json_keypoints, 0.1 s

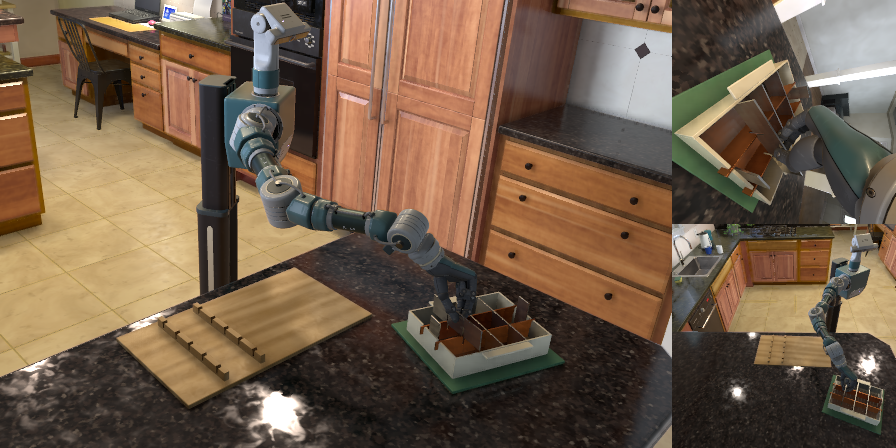R 654 -586 1006, 30 -42 -86, 74 67 -6, 0, tips 15 39 124, 24 54 125, 7 52 125, -10 42 57, -22 42 52. Base. Camera 586 -1868 1804, -15 89 -43, 98 19 6
{"arm": {"points": [617.6, -535.8, 1108.7, 646.7, -592.7, 1006.7, 661.6, -579.3, 1005.4], "thumb": [15.5, 38.8, 124.1], "index": [23.7, 54.3, 124.9], "middle": [6.9, 51.8, 124.6], "ring": [-9.8, 42.2, 57.0], "little": [-22.0, 41.6, 51.5]}, "base": [0.0, 0.0, 0.000]}

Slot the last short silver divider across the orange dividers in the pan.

{"arm": {"points": [622.5, -540.2, 1099.4, 649.5, -593.7, 995.0, 664.3, -580.3, 993.9], "thumb": [14.7, 46.2, 121.6], "index": [22.6, 50.7, 123.8], "middle": [6.3, 47.4, 122.3], "ring": [-10.0, 41.6, 56.9], "little": [-21.7, 41.6, 51.4]}, "base": [0.1, 0.0, 0.000]}
